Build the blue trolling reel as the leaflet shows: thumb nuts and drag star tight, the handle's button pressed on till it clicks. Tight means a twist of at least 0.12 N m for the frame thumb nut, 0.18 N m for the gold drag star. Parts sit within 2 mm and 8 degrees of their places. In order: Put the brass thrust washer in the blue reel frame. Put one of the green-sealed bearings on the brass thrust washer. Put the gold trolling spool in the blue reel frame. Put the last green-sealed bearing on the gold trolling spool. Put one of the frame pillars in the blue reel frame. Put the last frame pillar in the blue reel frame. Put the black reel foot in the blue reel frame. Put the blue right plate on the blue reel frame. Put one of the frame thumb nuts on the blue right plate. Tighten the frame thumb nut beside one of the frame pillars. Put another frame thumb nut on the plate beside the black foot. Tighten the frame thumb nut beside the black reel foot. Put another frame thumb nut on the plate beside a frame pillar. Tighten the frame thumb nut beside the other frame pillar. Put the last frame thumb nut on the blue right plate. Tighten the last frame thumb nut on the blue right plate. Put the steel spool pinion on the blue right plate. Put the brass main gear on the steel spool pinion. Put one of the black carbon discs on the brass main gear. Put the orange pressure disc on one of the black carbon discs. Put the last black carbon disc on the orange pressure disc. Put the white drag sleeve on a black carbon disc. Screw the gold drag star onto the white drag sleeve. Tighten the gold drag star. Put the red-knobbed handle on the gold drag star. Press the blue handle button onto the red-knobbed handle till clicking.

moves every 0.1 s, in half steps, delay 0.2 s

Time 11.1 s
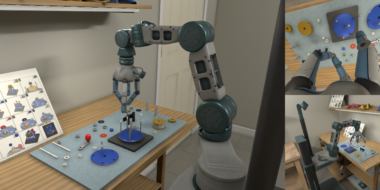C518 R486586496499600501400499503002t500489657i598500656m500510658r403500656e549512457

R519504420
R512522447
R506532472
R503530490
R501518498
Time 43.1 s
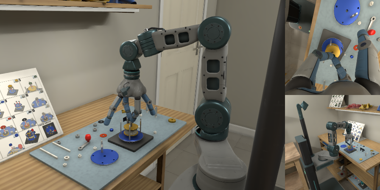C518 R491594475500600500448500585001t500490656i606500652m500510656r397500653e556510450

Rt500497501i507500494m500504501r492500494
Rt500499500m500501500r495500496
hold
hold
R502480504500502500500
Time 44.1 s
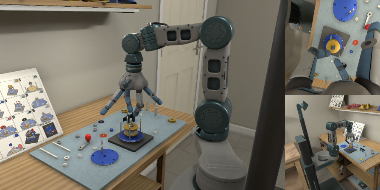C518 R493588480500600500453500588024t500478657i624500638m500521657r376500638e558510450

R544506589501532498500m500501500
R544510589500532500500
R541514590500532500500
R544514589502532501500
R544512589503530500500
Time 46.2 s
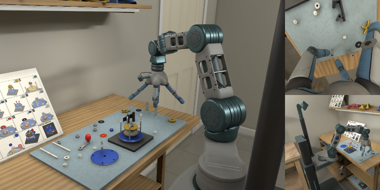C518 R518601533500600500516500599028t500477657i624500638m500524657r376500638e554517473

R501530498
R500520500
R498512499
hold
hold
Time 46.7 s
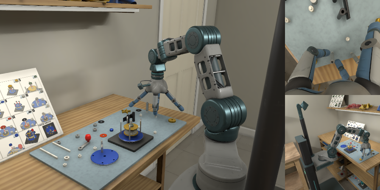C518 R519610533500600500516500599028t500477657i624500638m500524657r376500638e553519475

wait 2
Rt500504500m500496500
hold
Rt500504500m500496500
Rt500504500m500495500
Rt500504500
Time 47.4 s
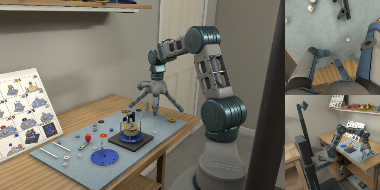C518 R518610533500600500516500599022t500480657i624500638m500521657r376500638e553519475

Rt500504500m500495500
Rt500504500m500495500
Rt500504500m500495500
Rm500498500
Rt500503498m500495497
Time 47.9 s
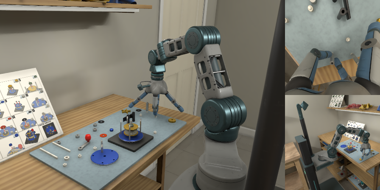C518 R518610533500600500516500599011t500485657i624500638m500515657r376500638e553519475

Rt500506496i497500503m500489493r503500503
Rt500509495i493500506m500484491r507500506
Ri493500506m500486492r507500506
Ri493500506r507500506
Ri493500505r507500505
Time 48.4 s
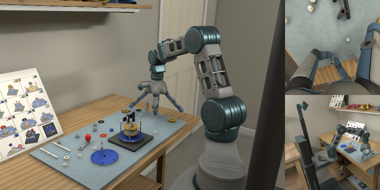C518 R518610533500600500516500599008t500487657i620500642m500513657r380500642e553519475

Ri493500505r507500505
Ri493500505r507500505
R500498500i493500505r507500505
R500494500i493500504r507500504
R500490500i497500502r504500502
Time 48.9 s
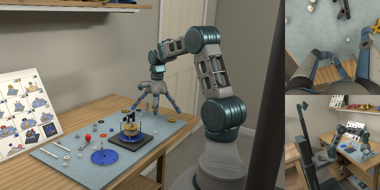C518 R518611533500600500516500599007t500487657i611500649m500513657r389500649e553519475

R500486500
R500482500i498500501r503500502e510500497
R500476500i499500501r505500503
R501466498
R495454489500496500500i499500500r501500500
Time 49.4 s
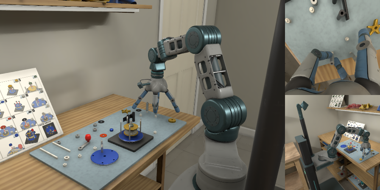C518 R518608533500600500516500599007t500487657i606500652m500513657r395500652e554518474

R490446473500490500500i503500498
R481454444500482500500r501500500
R472466423500474500500i499500500r503500501
R467472409500470500500
R469472408498468499500
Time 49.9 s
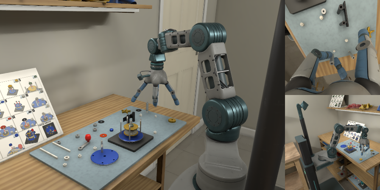C518 R517596527500600501509499600007t500487657i606500652m500513657r399500654e556515468

R469472408497470500500i496500502r502500501
R466474408497470500500i495500502
R467474409498468499500
R467474409498468499500t500509495i496500502
R468474412497470500500
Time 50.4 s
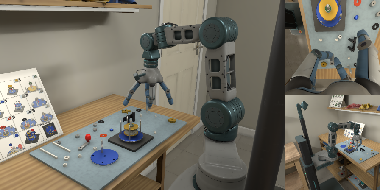C518 R508589503499600501482499598007t500487657i602500654m500513657r402500656e561510454

R471480417497472500500
R479500440498480499500
R486522465498488499500
R493528485
R499522494
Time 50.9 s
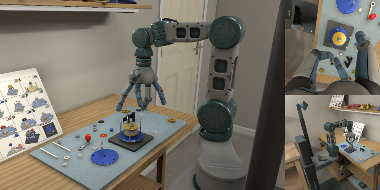C518 R501584482500600501457499591007t500487656i598500656m500513657r403500656e564510448

R501512498
R500506500
hold
hold
hold
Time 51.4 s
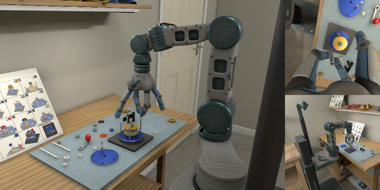C518 R500589480500600500455500590007t500487656i598500656m500513657r403500656e564510448

R497502500
R497506500
R497508500502498501500
R500510500
R500508500500500500500
hold
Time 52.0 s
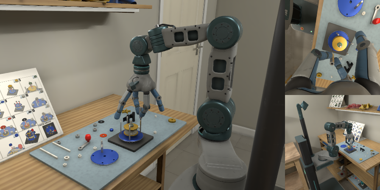C518 R500591480500600500455499589007t500487656i598500656m500513657r403500656e563510448

R500502500
hold
hold
hold
hold
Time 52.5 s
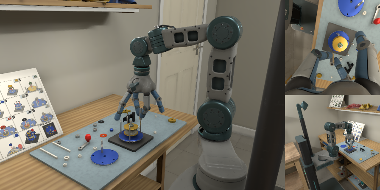C518 R500592480500600500455500589007t500487656i598500656m500513657r403500656e563510448

R500508500
R500518500
R500528500
R500534500
R500540500
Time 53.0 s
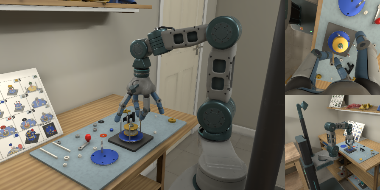C518 R500594479500600500455500589007t500487656i598500656m500513657r403500656e562510448

R502544501
R502538501
R500528500
R500520500
R500514500t500506497m500489495
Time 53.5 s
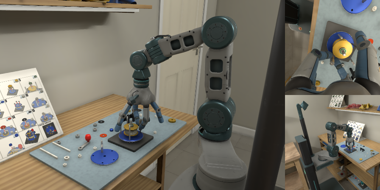C518 R500604479500600500455500589007t500487656i598500656m500513657r403500656e559510450

R502508501t500502499m500496498
Rt500499500m500501500
Rt500497500m500503500
Rt500495500m500505500
Rt500494500i513500493m500507500r487500493
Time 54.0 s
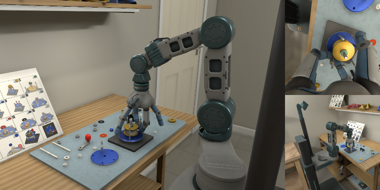C518 R500607479500600500455500589010t500485657i598500656m500514657r403500656e558510450

Ri517500490m500505500r485500492
Ri520500487r482500489
Rt500499501r486500490
Ri511500491r488500491
Rr491500493
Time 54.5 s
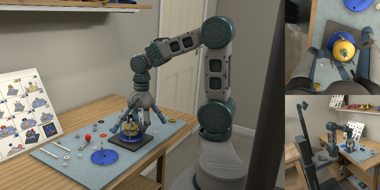C518 R500607480500600500455500589023t500479657i615500646m500521657r387500647e558510450

Ri505500496r494500495
hold
hold
R500478500
R499454502t500498500m500503501
R501428506
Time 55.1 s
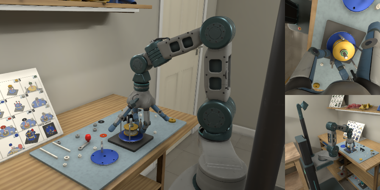C518 R500607479500600500455500589023t500479658i624500638m500521657r376500639e558510450

R503418517500498500500e521502498
R506432546500494500500m500501500
R512456575500490500500
R511484597498488499500
R512502603500486497500
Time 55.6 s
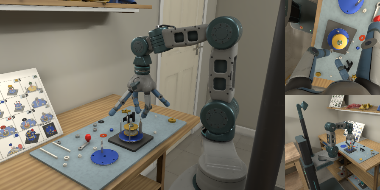C518 R501590484499600501453499588028t500477658i624500638m500523658r376500638e563510449

R514510607501486498500
R514512607503486500500
R514512607502486501500
R514512607502486501500
R512512605503486500500
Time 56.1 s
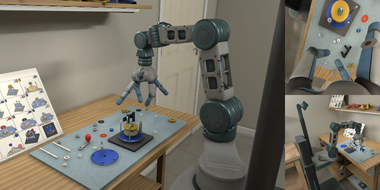C518 R504589510500600499443500582028t500477658i624500638m500523658r376500638e554513461

R512512605503488500500
R512512603503488500500
R512514595503488500500
R508526568502490501500
R503536540
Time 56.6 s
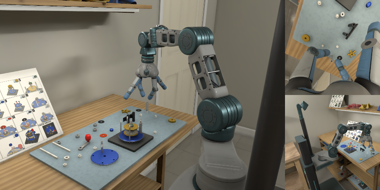C518 R507592538500600499433500574028t500477658i624500638m500523658r376500638e546521478

R500534517503498500500
R498526506
R497514500
hold
R500500500
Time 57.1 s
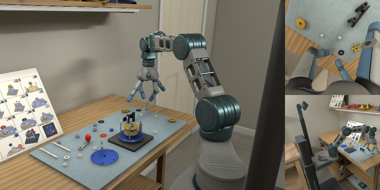C518 R508599548500600500429500571028t500477658i624500638m500523658r376500638e543526485

hold
hold
hold
R502518501e506508505
R502534501
R503542502
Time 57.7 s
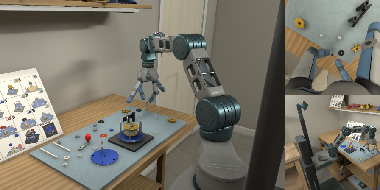C518 R508600548500600500430500571028t500477658i624500638m500523658r376500638e543526485

R500540500
R501532498
R500520500
R500510500
hold
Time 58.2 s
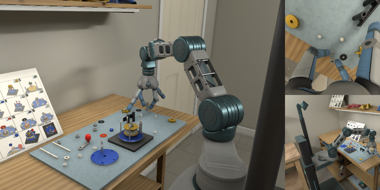C518 R508610548500600500430500571028t500477658i624500638m500523658r376500638e544529487

hold
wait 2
Rt500506500m500495500
hold
Rt500506500m500495500
Rt500506500m500495500
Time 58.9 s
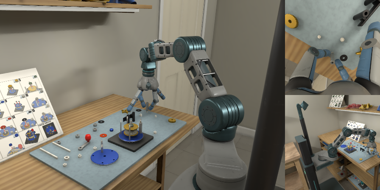C518 R508610548500600500430500571021t500481658i624500638m500521658r376500638e544529487

Rt500506500m500495500
Rt500506500m500495500
Rt500506500m500495500
Rt500504498m500494497
Rt500507495i497500503m500488493r503500503
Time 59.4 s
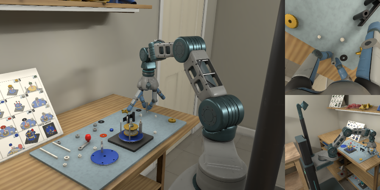C518 R508610548500600500430500571010t500487659i624500638m500516658r376500638e544529487

Rt500510493i493500506m500483490r507500506
Ri493500506m500484491r507500506
Ri493500506r507500506
Rt500510495i493500505r507500505
Ri493500505r507500505
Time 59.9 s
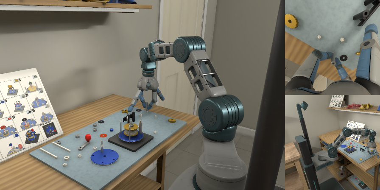C518 R508610548500600500430500571007t500488657i618500644m500515657r382500644e544529487

Ri493500505r507500505
Ri493500505r507500505
R500494500i493500504r507500504
R500490500i497500502r503500502
R498484499
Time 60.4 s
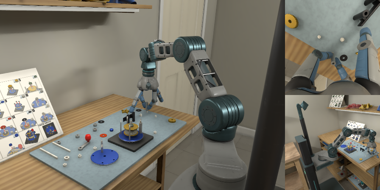C518 R508610548500600500430500571007t500488657i608500651m500515657r392500651e544529487

R498482499i498500501r502500501
R500472500i499500501r501500501
R500464497
R496452482500496500500
R492446460500492500500i503500498r497500498
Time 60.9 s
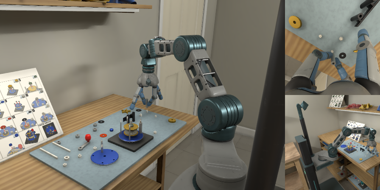C518 R508605548500600500430500571007t500488657i605500653m500515657r395500653e544528486

R485452432500484500500i504500497r496500497
R482464410498478499500
R477472399498476499500
R476472398498476499500
R477472399497476500500
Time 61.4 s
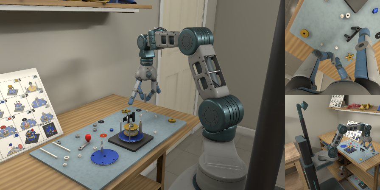C518 R505593532500600501421499561007t500488657i608500651m500515657r392500651e547520476

R477474399497476500500
R478480397497476500500e528484451
R475484395498476499500e528488456
R478486395498476499500
R477488396498476499500
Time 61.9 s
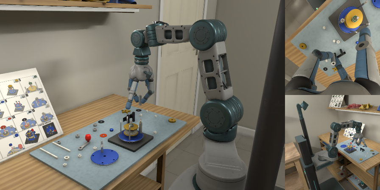C518 R499587506500600501410499543007t500488657i609500650m500515657r391500650e553513460

R477488396497474500500
R477488396497474500500
R476488398497476500500
R477492406498478499500
R484510431498484499500
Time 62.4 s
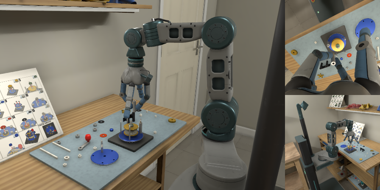C518 R494584478500600501402499522007t500488657i609500650m500515657r391500650e559510451

R490526456498490499500
R495530479
R498524493499498502500
R500514500
hold
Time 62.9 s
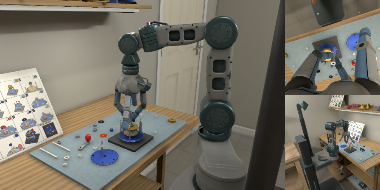C518 R490588465500600500401500512007t500488657i609500650m500515657r391500650e559510448

hold
hold
R500500500
hold
Rm500484491
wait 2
R497502500
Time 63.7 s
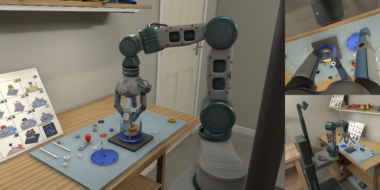C518 R490589465500600500401500511007t500488657i609500650m500515657r391500650e560510449

R497506500
R497510500
R500510500
R500508500
R500506500
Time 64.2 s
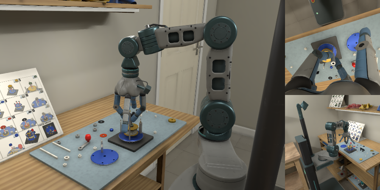C518 R490590465500600500401500511007t500488657i609500650m500514657r391500650e559510449

hold
hold
hold
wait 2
R500508500
R500518500
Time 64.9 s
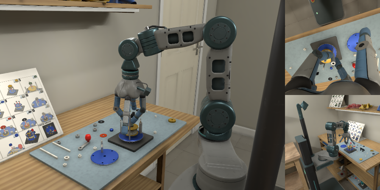C518 R490592465500600500401500511007t500488657i609500650m500514657r391500650e559510449

R502526501
R502532501
R500540500
R500544500
R500538500
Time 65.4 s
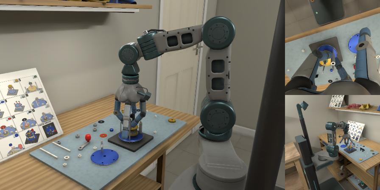C518 R490597465500600500401500511007t500488657i609500650m500514657r391500650e557510449

R500528500
R500520500
R500514500t500508496m500488494
R500508500t500503499m500496498
Rt500499500m500501500
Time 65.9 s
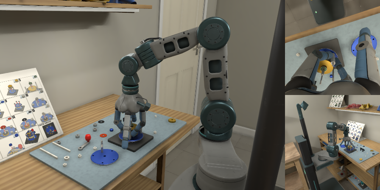C518 R490606465500600500401500511007t500488658i609500650m500514657r391500650e554510450

Rt500497500m500503500
Rt500495500m500505500
Rt500491499i507500495m500508499r493500495
Rt500493500i511500492m500505500r489500492
Rt500496500m500502500
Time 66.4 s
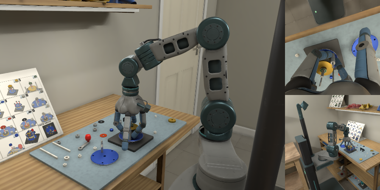C518 R490607465500600500401500511013t500485658i609500650m500517657r391500650e554510450

Ri509500492r491500492
hold
Ri505500496r495500496
hold
hold
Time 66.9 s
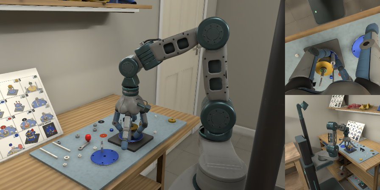C518 R490607465500600500401500511024t500478658i621500641m500522657r379500641e554510450

R500478500i501500499
R500452503500498500500t500494500m500506501
R499428512500492500500t500482500m500518501
R501420523500486500500t500479500m500521500
R499432546500472500500
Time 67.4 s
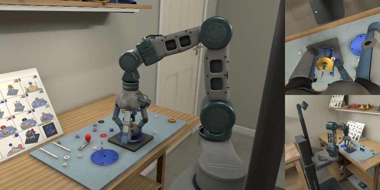C518 R490600466500600500401500510029t500475658i624500639m500524658r376500639e556510449

R498454570501458498500
R496478586500448497500
R497494592501446498500
R499506593500446500500m500501500
R498510590502444501500
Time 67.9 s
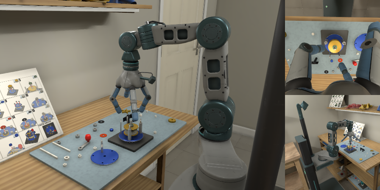C518 R490587481500600499403500476067t500456658i624500638m500543657r376500639e555510451

R497520592502444501500
R498526590503446500500e470526545
R498532588503450500500
R498534578502454501500
R497538558502466501500
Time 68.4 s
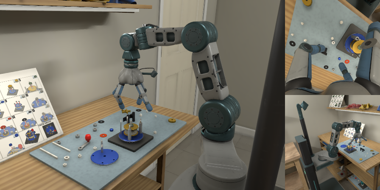C518 R489591505500600499426500433068t500456658i624500638m500543657r376500639e547514462

R498542533502480501500
R499536514
R499528504503498500500
R500514500
hold
